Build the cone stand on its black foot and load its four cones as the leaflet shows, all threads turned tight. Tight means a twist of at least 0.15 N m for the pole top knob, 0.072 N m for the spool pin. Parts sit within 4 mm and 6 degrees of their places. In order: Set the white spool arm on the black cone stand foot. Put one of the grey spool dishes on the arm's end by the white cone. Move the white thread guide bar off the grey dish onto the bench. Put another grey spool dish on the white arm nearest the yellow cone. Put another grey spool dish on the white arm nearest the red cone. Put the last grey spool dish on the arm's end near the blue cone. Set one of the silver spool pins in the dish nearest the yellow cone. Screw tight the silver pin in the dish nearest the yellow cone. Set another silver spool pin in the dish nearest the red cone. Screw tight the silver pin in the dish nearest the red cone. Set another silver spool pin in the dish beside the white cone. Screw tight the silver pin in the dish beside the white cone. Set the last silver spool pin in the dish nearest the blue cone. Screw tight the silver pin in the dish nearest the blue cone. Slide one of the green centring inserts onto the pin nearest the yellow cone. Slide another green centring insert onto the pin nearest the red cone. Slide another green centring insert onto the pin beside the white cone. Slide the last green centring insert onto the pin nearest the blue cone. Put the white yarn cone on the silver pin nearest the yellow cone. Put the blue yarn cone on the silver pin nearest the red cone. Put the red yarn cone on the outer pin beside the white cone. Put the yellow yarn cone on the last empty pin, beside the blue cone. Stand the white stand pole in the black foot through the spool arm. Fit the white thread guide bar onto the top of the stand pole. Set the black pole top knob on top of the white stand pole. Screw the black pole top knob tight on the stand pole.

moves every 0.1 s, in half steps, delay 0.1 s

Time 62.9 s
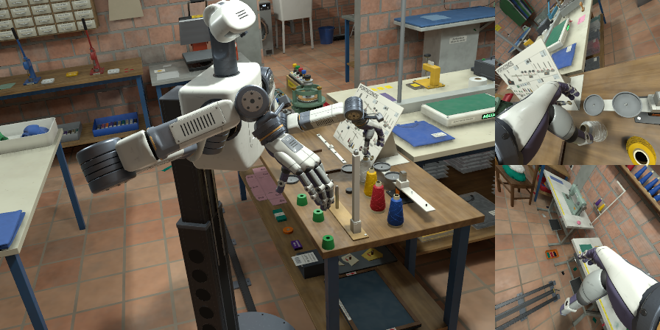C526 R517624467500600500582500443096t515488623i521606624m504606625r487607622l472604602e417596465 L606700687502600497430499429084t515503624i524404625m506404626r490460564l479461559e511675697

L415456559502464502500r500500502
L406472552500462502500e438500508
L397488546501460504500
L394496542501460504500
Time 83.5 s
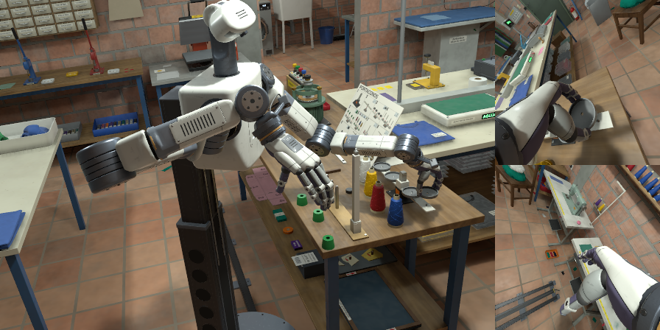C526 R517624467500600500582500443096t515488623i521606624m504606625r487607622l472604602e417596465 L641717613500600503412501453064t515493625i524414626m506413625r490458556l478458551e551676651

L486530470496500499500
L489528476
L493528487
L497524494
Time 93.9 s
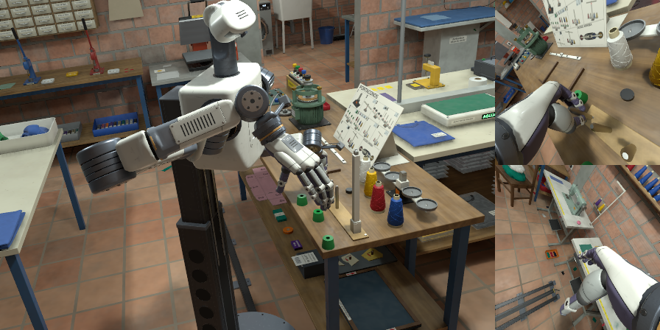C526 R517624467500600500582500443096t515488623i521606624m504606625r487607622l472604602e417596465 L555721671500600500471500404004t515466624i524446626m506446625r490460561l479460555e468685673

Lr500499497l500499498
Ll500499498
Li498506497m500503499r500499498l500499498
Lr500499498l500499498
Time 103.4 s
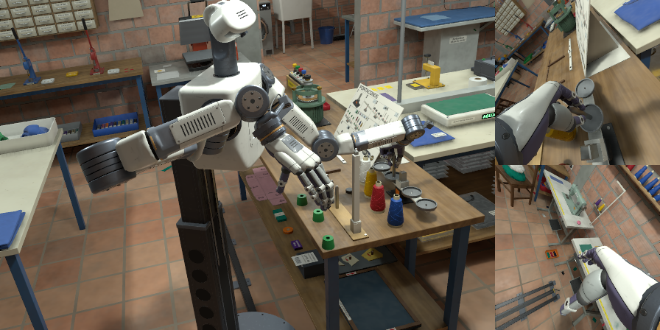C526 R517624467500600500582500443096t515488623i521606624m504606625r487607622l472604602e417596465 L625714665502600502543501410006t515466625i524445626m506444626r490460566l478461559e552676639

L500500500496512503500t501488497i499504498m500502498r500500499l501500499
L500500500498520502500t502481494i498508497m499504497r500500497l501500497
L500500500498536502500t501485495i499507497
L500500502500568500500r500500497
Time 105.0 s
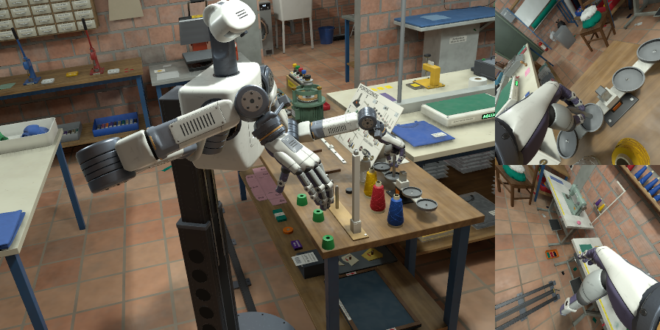C526 R517624467500600500582500443096t515488623i521606624m504606625r487607622l472604602e417596465 L625714665500600501402500522003t515463625i524445626m506444625r490458556l478459551e523675691

L502498500498610500500
L502498500498612500500
L502498500498610498500
L502498500500610498500
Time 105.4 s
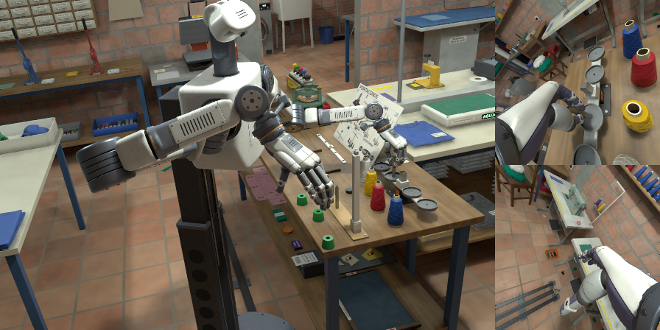C526 R517624467500600500582500443096t515488623i521606624m504606625r487607622l472604602e417596465 L625714665500600501443499582003t515463625i524445626m506444625r490458556l478458551e536666695

L500498500500612498500
L500498498500612500500
L500498498500598500500
L500496498500558500500
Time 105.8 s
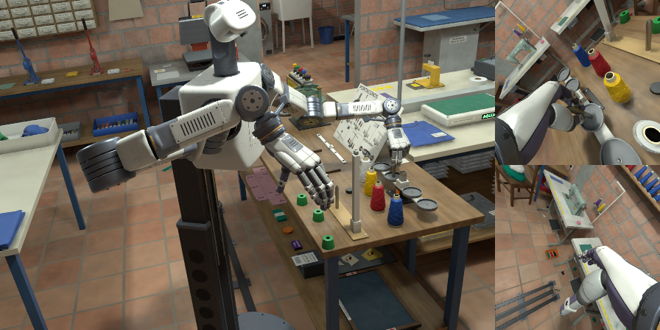C526 R517624467500600500582500443096t515488623i521606624m504606625r487607622l472604602e417596465 L625714665501600500513500599003t515463625i524445626m506444625r490458556l478458551e554657685

L500498500500522500500
Lt501485495i498509497m499507497r499499500
Lt500488496i499507497m499505497
Lt500490497i499506498m500505498
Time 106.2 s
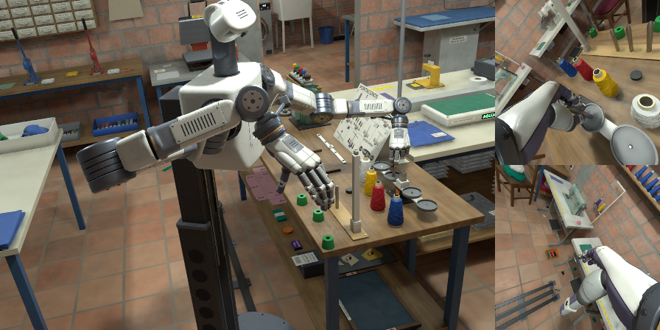C526 R517624467500600500582500443096t515488623i521606624m504606625r487607622l472604602e417596465 L625714665501600499530500595003t515463625i524445626m506444625r490458556l478458551e557656683

L500500498500498500500t500496499i499502499m500502499
L500500498500494500500t500501500i499499500m501499500r501501500
L500500500500486500500t500503500i500497500m500497500
L500500500500474500500t501504500i500495500m500495500
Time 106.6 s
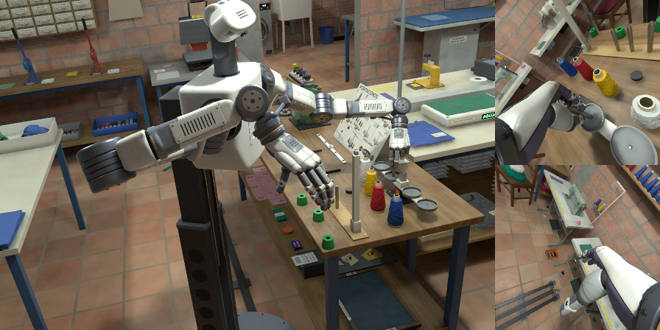C526 R517624467500600500582500443096t515488623i521606624m504606625r487607622l472604602e417596465 L625714665501600499527500596006t514465625i524444626m506443625r490458556l478458550e556656684

L500500500500446500500t501505500i500493500m500494500r500500503l500501503
L500502500500416500500t501503499m500496500r500501504
L498500502500394500500i500497500r500502508l501502506
L498498500500388500500t500499500l500501503e399544545
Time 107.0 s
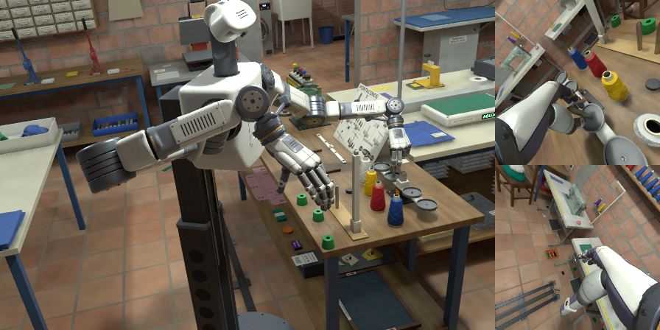C526 R517624466500600500582500443096t515488623i521606624m504606625r487607622l472604602e417596465 L626714665500600500495500600016t515469625i524438626m506438625r491458558l478459553e548661689

L498498500500386500500i500501500
L500500498498386498500t500499500r499500502l500500502
L502500498498388498500r499500502e431538499
L500500498498386498500
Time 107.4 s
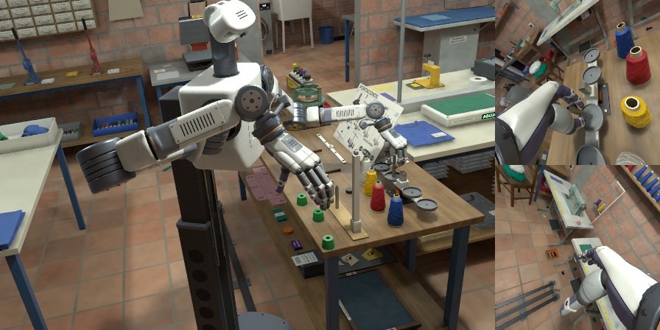C526 R517624467500600500582500443096t515488623i521606624m504606625r487607622l472604602e417596465 L625714665500600500422500562016t515469624i524438626m506437625r490460565l478460557e527670696

L500500498500386500500l500500502e467560441
L500500500500386500500
L502502500500386500500
L502502500500386502500
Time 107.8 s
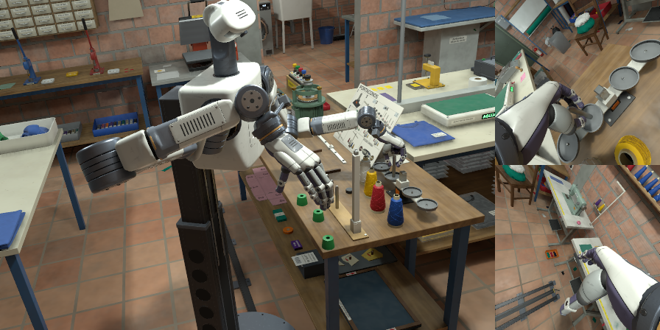C526 R517624467500600500582500443096t515488623i521606624m504606625r487607622l472604602e417596465 L625714665501600499400501491015t515468624i524438626m506437625r490460566l478460559e522681683

L502502498500386502500l501501501
L502502498500386502500
L500502498500386502500
L500500498501386504500
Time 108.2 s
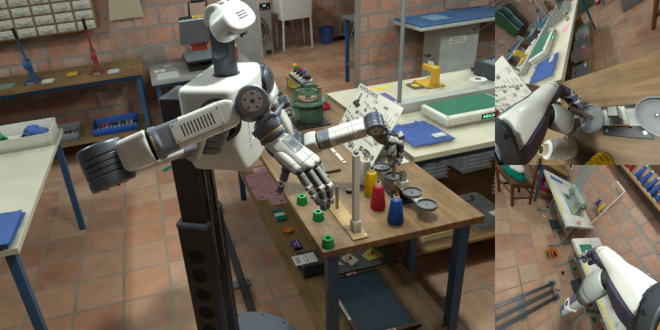C526 R517624467500600500582500443096t515488623i521606624m504606625r487607622l472604602e417596465 L625714665502600499434500425015t515468624i524438626m506437625r490460566l479461560e530687661

L499500496501386504500e582474407
L501500496501386504500
L502500498501386504500
L502500498499390504500
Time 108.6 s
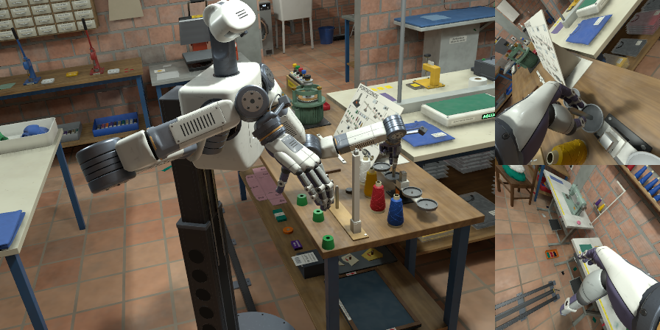C526 R517624466500600500582500443096t515488623i521606624m504606625r487607622l472604602e417596465 L625714665502600499504499400016t515469624i524438626m506437625r490460566l479461560e546680645

L499500496500422502500
L499500496500462502500
hold
hold
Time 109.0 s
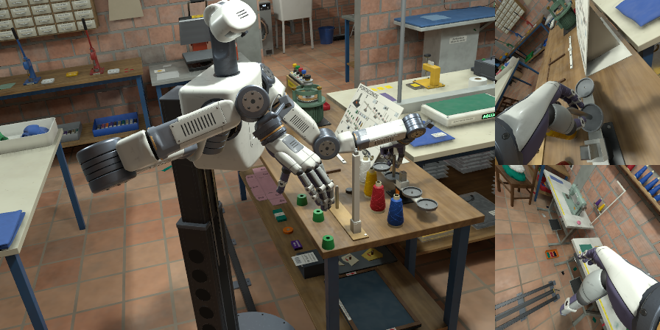C526 R517624466500600500582500443096t515488623i521606624m504606625r487607622l472604602e417596465 L625714665501600500547500412016t515469624i524438626m506437625r490460566l479461560e554674639

hold
L500500498500504500500t500496500i500506500m500505500
L500500498500508500500
L500500498500510500500t500496500i500507500m500505500
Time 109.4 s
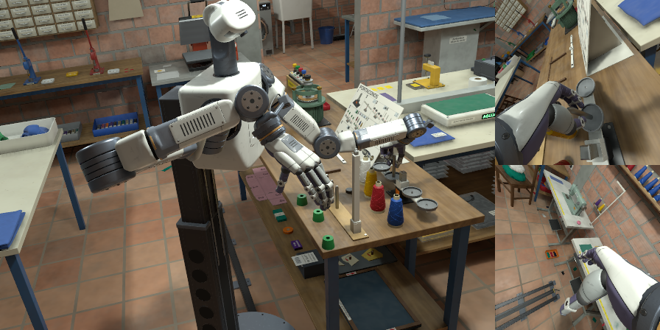C526 R517624467500600500582500443096t515488623i521606624m504606625r487607622l472604602e417596465 L625714665500600500546500411012t515467624i524440626m506439625r490460566l479461560e554674640

L500500500500510500500t500496500i500507500m500505500
L500500500500508500500t500501500i500502499m500505500
L500500500500510500500i499501499m500503500
L500500500500516500500t500492498i498505498m500502498l500500499
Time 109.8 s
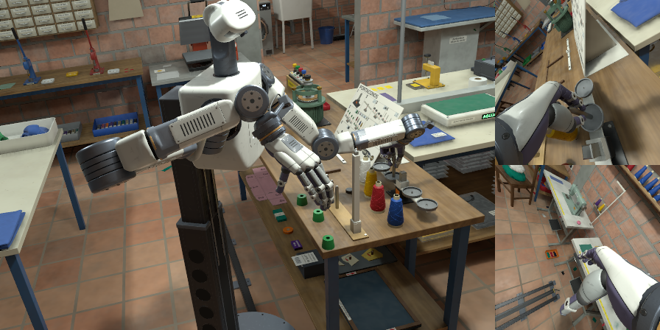C526 R517624467500600500582500443096t515488623i521606624m504606625r487607622l472604602e417596465 L625714665501600500540500409006t515466625i525445626m506444626r490460566l479461560e552675640

L500500498500530500500t501485496i498508498m500504497r500500497l500500497
L500500500500558500500l501500497
L500500500500588500500i498509497m499505498r500500497e431548556
L498500500500606500500r500500497l501499497
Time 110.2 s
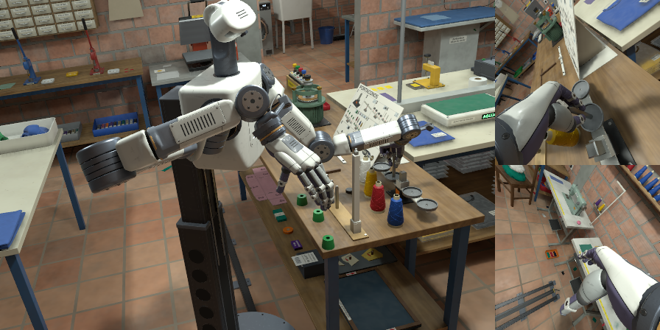C526 R517624466500600500582500443096t515488623i521606624m504606625r487607622l472604602e417596465 L625714664500600500513500401004t515464624i524445626m507444625r490460564l479461557e545681645

L498500500500610500500t501486495m499506497
L498500500500612498500t501485494i498510496m500507496r500500497
L500500500500612498500t501483494i497511496r500499497l500500498e429510601
L500500500500610498500l500500498
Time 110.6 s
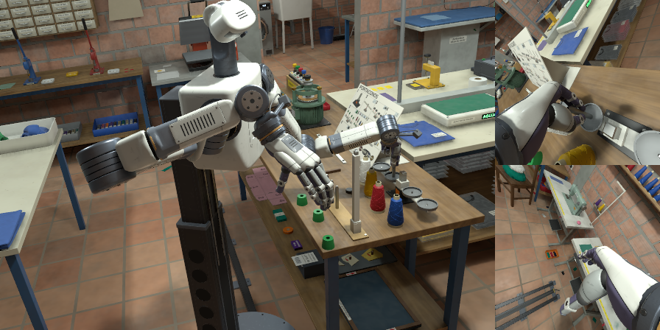C526 R517624467500600500582500443096t515488623i521606624m504606625r487607622l472604602e417596465 L625714664500600500442500418003t515463624i525446626m506445625r490460561l479460555e530687662

L500500502500610500500i497510496r500499497l500500498
L500500502500610500500l500499498
L500500500500612498500
L502500500498610498500r500499499
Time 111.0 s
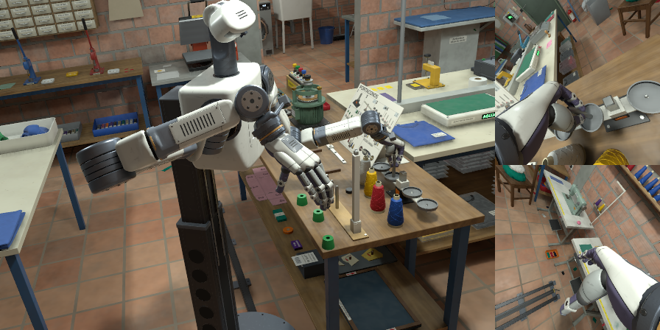C526 R517624467500600500582500443096t515488623i521606624m504606625r487607622l472604602e417596465 L625714664500600501402500479002t515463624i525447626m506444625r490459558l478460552e522681683

L502500500498610500500
L502500500498610500500i497509497m500508497r500499499l500499499
L500498500500612500500e546442540
L500498500498610500500
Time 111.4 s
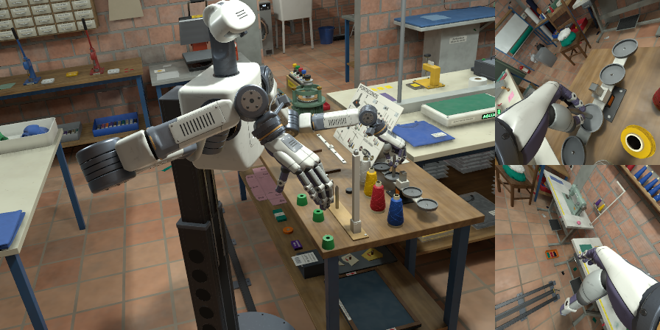C526 R517624467500600500582500443096t515488623i521606624m504606625r487607622l472604602e417596465 L625714665500600501410500543002t515464624i525447626m506444625r490459557l478459551e525671695

L502500500498612500500r500498499
L502500498498612498500
L502500498500612498500
L500500498500612500500
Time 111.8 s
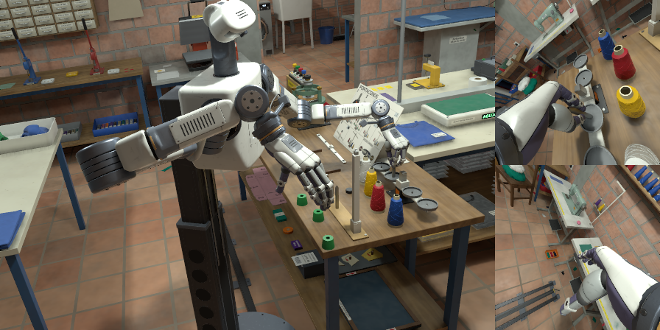C526 R517624467500600500582500443096t515488623i521606624m504606625r487607622l472604602e417596465 L625714665501600500471500596003t515464624i524447626m506445625r490457556l478458551e543662692

L500500498500604500500
L500498498500570500500
L500498498500532500500
hold
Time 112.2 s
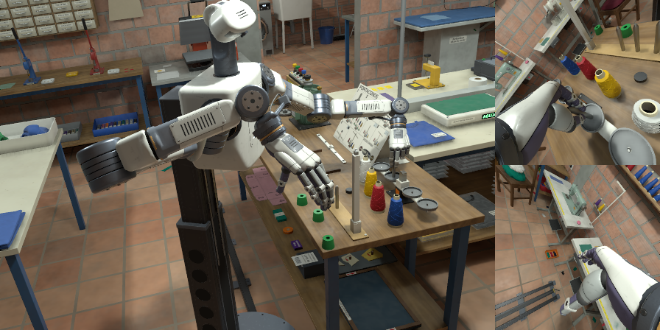C526 R517624466500600500582500443096t515488623i521606624m504606625r487607622l472604602e417596465 L625714665501600499528501596003t515464624i524447626m506445625r490457556l478458551e556656684

Lt502485495i498508497m499506497
Lt502488496i498507497m499505497
hold
hold
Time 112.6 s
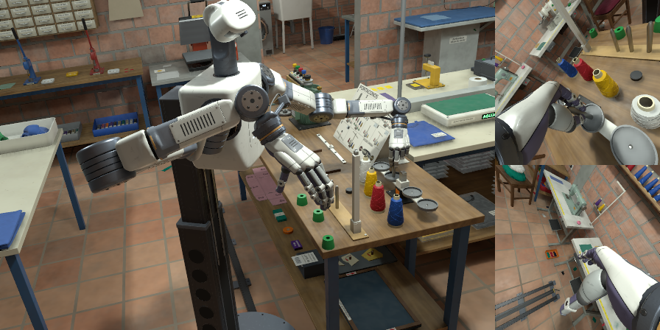C526 R517624467500600500582500443096t515488623i521606624m504606625r487607622l472604602e417596465 L625714665500600499529501596003t515464624i525447626m506445625r490457556l478458551e557655684

L502500498
Lt502486495
hold
Lt502484494i497508497m500506497
L499500496t502483494i497509497m500507497
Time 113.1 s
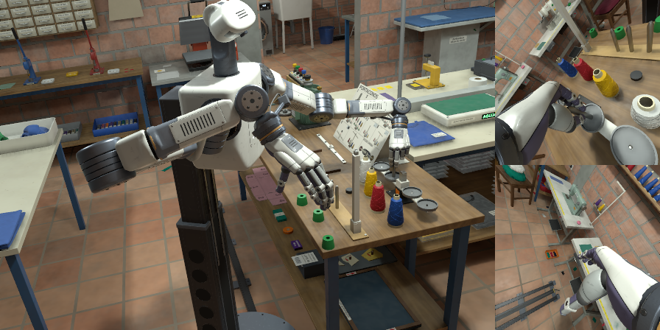C526 R517624467500600500582500443096t515488623i521606624m504606625r487607622l472604602e417596465 L625714665501600499529500596003t515464624i524447626m506445625r490457556l478458551e557655683

hold
L500500498500498500500t501491497i499505498m500503498
L500500498500496500500t500499500i501500500m500499500
L500500498500488500500t500502500i500497500m500497500
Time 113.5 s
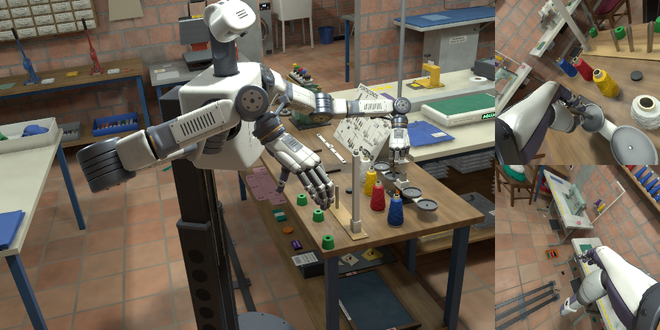C526 R517624467500600500582500443096t515488623i521606624m504606625r487607622l472604602e417596465 L625714665501600499528500596004t515465624i525447626m506445625r490457556l478458551e556656684

L500500498500480500500t500504500i500495500m500496500
L502500498500456500500t500505499i499490499m500494500r500501502l500501501
L500500500500424500500i499491499r500504504l501502505
L498500502500398500500t500503500i499495500r500501505l500501504
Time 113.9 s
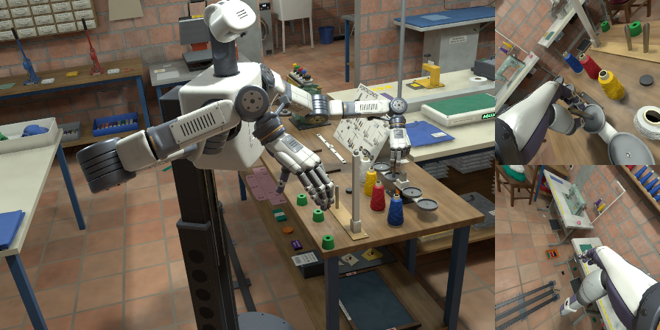C526 R517624466500600500582500443096t515488623i521606624m504606625r487607622l472604602e417596465 L626714664500600500500500600016t515470624i524439625m506439625r490458557l478459552e549660689

L498500502500388500500t500499500i500499500r500501503l501502504
L500500500500388500500r499499505l500501504
L500500500498390498500l501501504e418530528
L500500498500392498500l500499503
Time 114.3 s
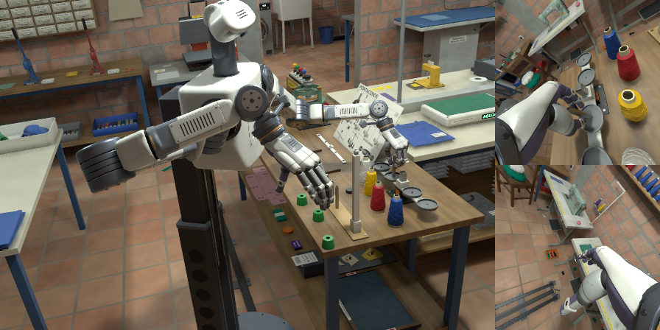C526 R517624467500600500582500443096t515488623i521606624m504606625r487607622l472604602e417596465 L625714664500600500432500574016t515469624i524438625m506438625r490459563l478461558e531666698

L500500498498392500500r500500502l501500502e444542486
L502500498500392500500l500500501
L500502500500390500500
L500502500500388500500r500501501
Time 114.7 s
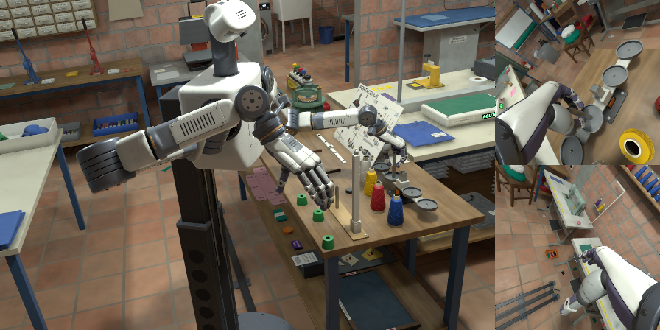C526 R517624467500600500582500443096t515488623i521606624m504606625r487607622l472604602e417596465 L625714664500600500401500511016t515469624i524438625m506438625r490459565l478461560e523675692

L502500500500386500500
L502500500500386500500
L502502498500386502500
L500502498500386502500
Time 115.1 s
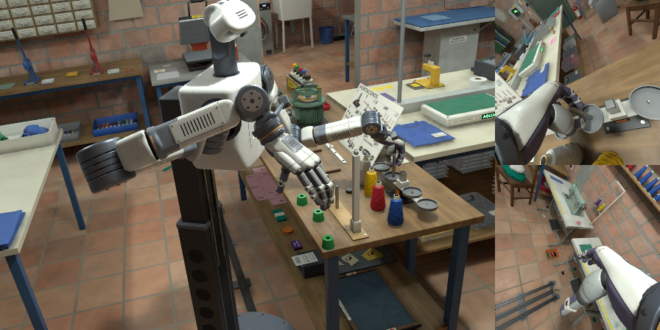C526 R517624467500600500582500443096t515488623i521606624m504606625r487607622l472604602e417596465 L625714665501600499421500439016t515469624i524438625m506438625r490460566l478461560e526685672

L500502498501384504500
L500500498501384504500
L501500496501386504500
L501500496500386502500
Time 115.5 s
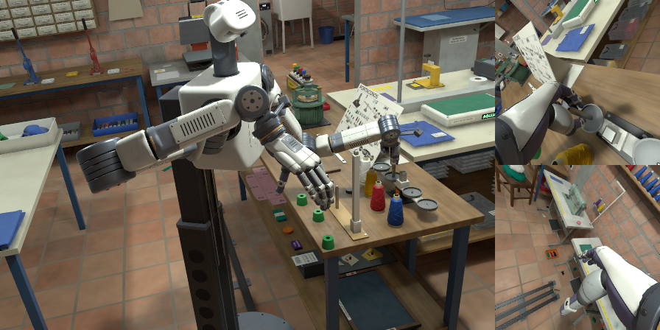C526 R517624467500600500582500443096t515488623i521606624m504606625r487607622l472604602e417596465 L625714665502600499476500403016t515469624i524438625m506438625r490460566l478461560e536685656

L499502496500386502500
L499500496499404504500
L499500494499442504500
hold
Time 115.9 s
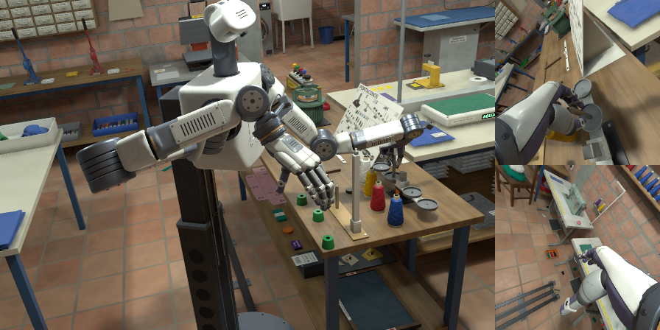C526 R517624466500600500582500443096t515488623i521606624m504606625r487607622l472604602e417596465 L625714664501600499546499411016t515469624i524438625m506438625r490460566l478461560e554674640

L498500498
hold
hold
hold
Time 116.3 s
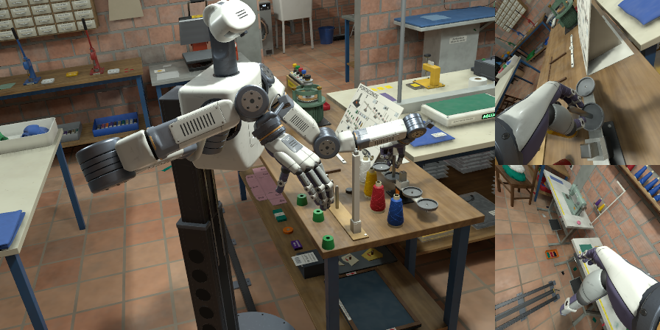C526 R517624467500600500582500443096t515488623i521606624m504606625r487607622l472604602e417596465 L625714664500600500547499412016t515469624i524438625m506438625r490460566l478461560e554674640

L502500502
hold
hold
hold
L500500502500504500500t500496500i500505500m500504500
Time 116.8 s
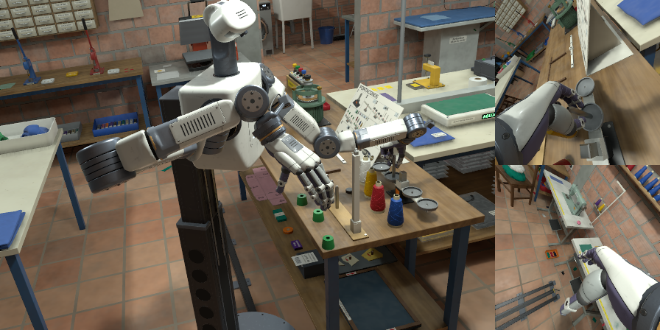C526 R517624467500600500582500443096t515488623i521606624m504606625r487607622l472604602e417596465 L625714664500600499547499412016t515469624i524438625m506438625r490460566l478461560e554674640

L500500502500506500500e494506511
L500500502500508500500i500505500m500504500
L500500500500508500500t500497500i500505500m500504500
L500502500500510500500t500501500i500505500m500504500
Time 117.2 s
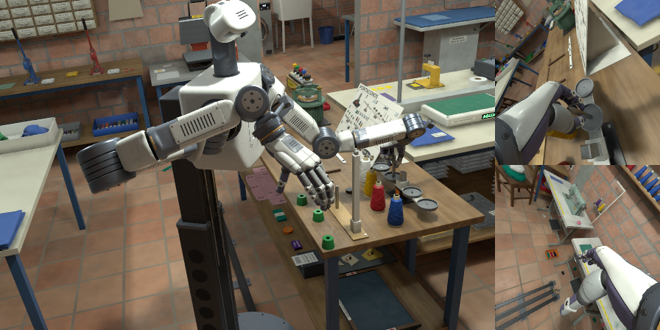C526 R517624467500600500582500443096t515488623i521606624m504606625r487607622l472604602e417596465 L625714665500600500543499410009t515466624i524443625m506442625r490460566l478461560e554675642

L500502500500510500500i500505500m501500500
L500502500500516500500t501497499i499501499m500501499
L500500500500528500500t501489497i499503498m500503498r500500498l501500499
L500500500500560500500t501487496i498505497m500506497r500500497l501500497
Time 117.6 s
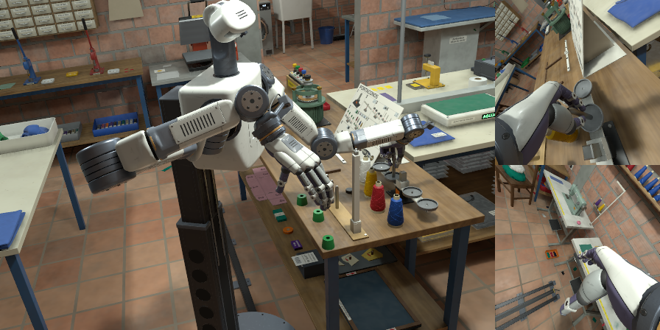C526 R517624467500600500582500443096t515488623i521606624m504606625r487607622l472604602e417596465 L625714665500600500537500407007t515467624i524446626m506443625r490460566l478461560e552676643

L500500502500588500500t501489497
L498500502502606498500r500500497
L498500502502610498500t500488497i499506498m499506498r500500497l501499497e419534588
L498500500500612498500t500486496i498507498
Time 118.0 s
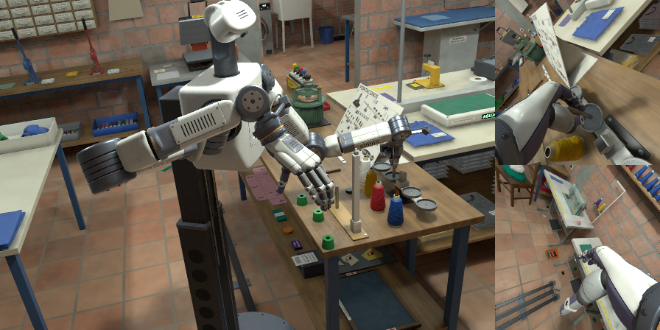C526 R517624466500600500582500443096t515488623i521606624m504606625r487607622l472604602e417596465 L626714665500600500477500403004t516464624i524446625m507444625r490460562l479461557e537685655

L500500500500612500500t500485495i498508497m499507497r500500497
L500500502500610500500r500499497l500500498
L500500502500612500500l500500498
L500500502500610500500t499486495r500499497l500500498e462460613
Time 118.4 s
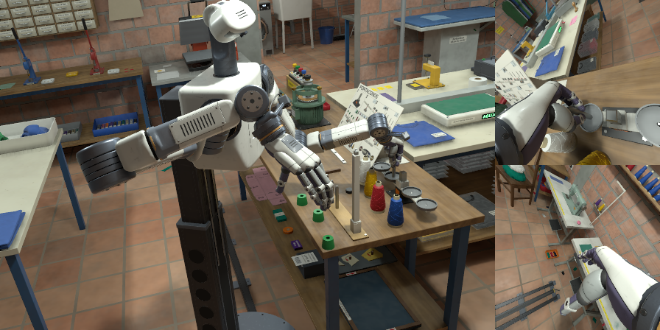C526 R517624467500600500582500443096t515488623i521606624m504606625r487607622l472604602e417596465 L625714665500600500417500444003t516464624i523446625m506444625r490459559l479460554e525684675

L500500502500612498500
L500500502498610498500
L500500502498612500500i498507497r500499499l500499499
L502500502498610500500e532434561
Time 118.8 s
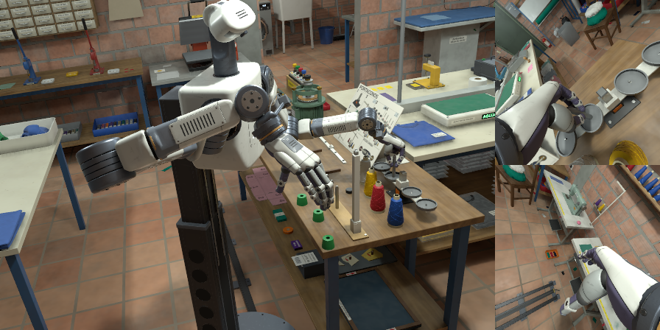C526 R517624467500600500582500443096t515488623i521606624m504606625r487607622l472604602e417596465 L625714664500600501401500516003t516463624i523447625m505444625r490459557l479460552e524672695

L502500502498610500500
L502500502498610500500
L502500502498612500500
L504500501500610498500
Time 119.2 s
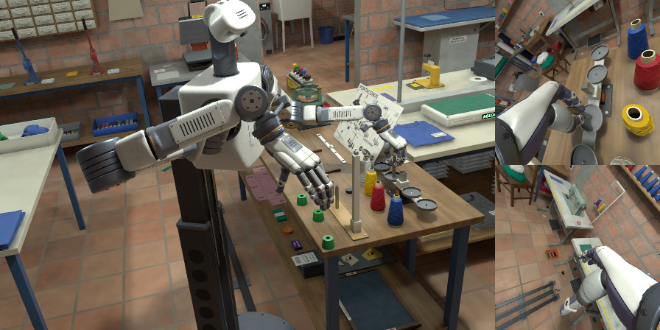C526 R517624467500600500582500443096t515488623i521606624m504606625r487607622l472604602e417596465 L625714665500600501438500579003t516464624i523447625m505444625r490458556l478459551e535663698

L502500502500610498500t498486495i499506498r499499499l500499500
L502500500500610500500
L502498500500604502500
L502498498500570502500
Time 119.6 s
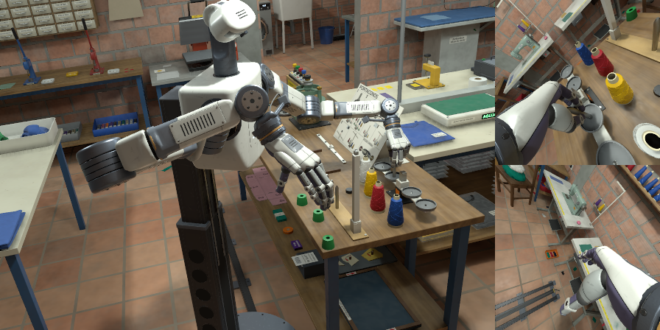C526 R517624467500600500582500443096t515488623i521606624m504606625r487607622l472604602e417596465 L625714665501600500507500600003t515463624i524447625m505444625r490457556l478458551e553657687

L500498498500532502500
hold
hold
hold
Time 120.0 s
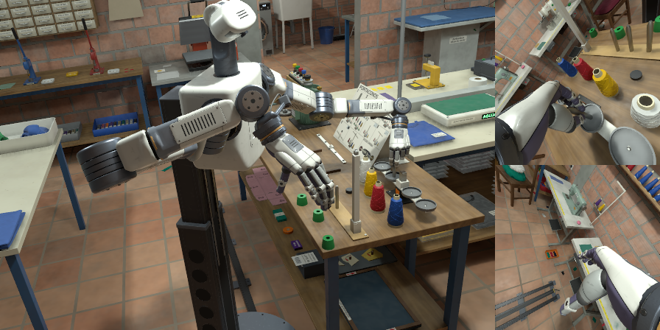C526 R517624467500600500582500443096t515488623i521606624m504606625r487607622l472604602e417596465 L625714665500600499530501596003t515464624i524447625m506444625r489457556l478458551e557655684

Lt497491497i499503499m500505498
Lt498494498i499502499m500503498
L502500500500496500500t499499500i500501500m500501500
L502500500500490500500t500501500i500499500m500498500
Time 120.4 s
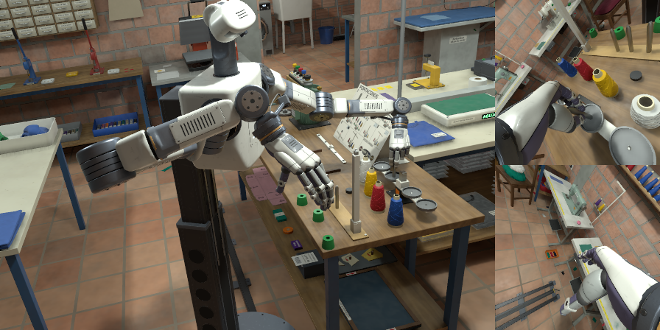C526 R517624467500600500582500443096t515488623i521606624m504606625r487607622l472604602e417596465 L625714665500600500529500596004t515464624i523446625m506444625r489457556l478458551e557655684

L502500500500482500500t500503500i500497500m500496500
L500500500500466500500t500504500i500495500m500495500
L500500500500434500500
L498502500500406500500t500501500
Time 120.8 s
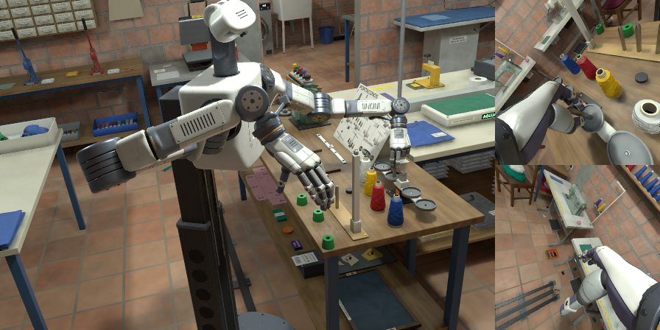C526 R517624466500600500582500443096t515488623i521606624m504606625r487607622l472604602e417596465 L626714665500600500513500599012t515468624i524443625m506440625r489457556l478458551e551658689

L498500502500390500500i500496500r500502504l501502503
L498500500500386498500r500501504l500501503e400532551
L500498500500388498500m501499500r500502507l501502505
L499500496500392498500l500501503e424540508
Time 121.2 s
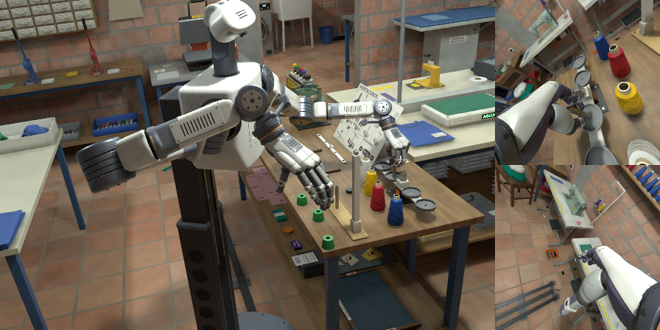C526 R517624467500600500582500443096t515488623i521606624m504606625r487607622l472604602e417596465 L625714665500600500443500582015t515469624i524439625m506438625r490459559l478459554e532664699

L502500498498394498500r500500504l500500502e439554479
L500502498498392500500r500500502l500500502
L500500502500390500500r500500502e470566436
L500500500500388500500r500500502
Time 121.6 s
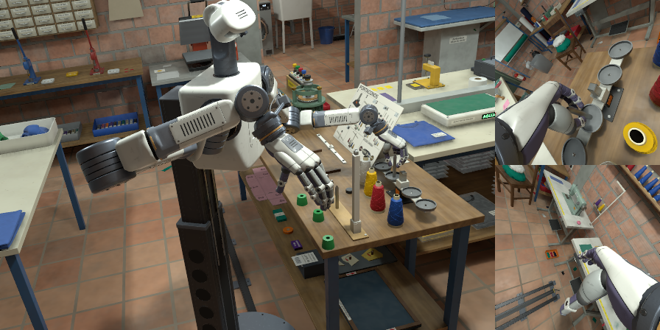C526 R517624467500600500582500443096t515488623i521606624m504606625r487607622l472604602e417596465 L625714665500600499403500525015t515469624i524438625m506437625r490459564l478460557e523675692

L500502500500386500500l501500501
L502502500500386502500r500500501l501500501
L502502498500384502500
L502502498500386502500l500500501
